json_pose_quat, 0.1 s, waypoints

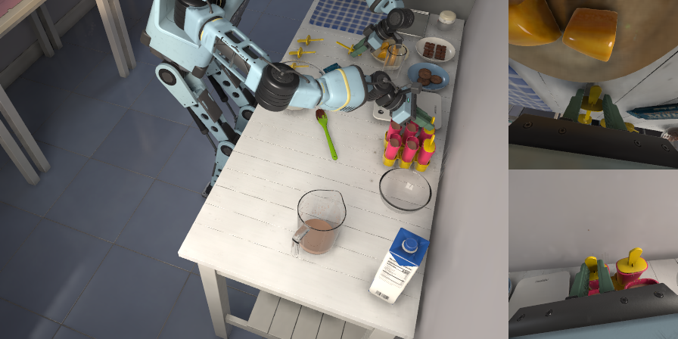R 765 -180 113, 86 10 -50, 13 -99 3, 16. L 471 211 16, -60 0 -80, -1 -100 0, 35. Base. Camera 614 -1196 1057, -23 56 -79, 93 36 -1
{"right": {"position": [0.765, -0.180, 0.113], "rotation": [0.020, -0.864, -0.061, -0.500], "gripper": 0.016}, "left": {"position": [0.471, 0.211, 0.016], "rotation": [0.001, -0.948, 0.003, 0.319], "gripper": 0.035}, "base": [0.000, 0.000, 0.000]}

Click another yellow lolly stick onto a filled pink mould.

{"right": {"position": [0.765, -0.181, 0.113], "rotation": [0.021, -0.863, -0.060, -0.501], "gripper": 0.000}, "left": {"rotation": [-0.002, -0.949, 0.000, 0.317]}}
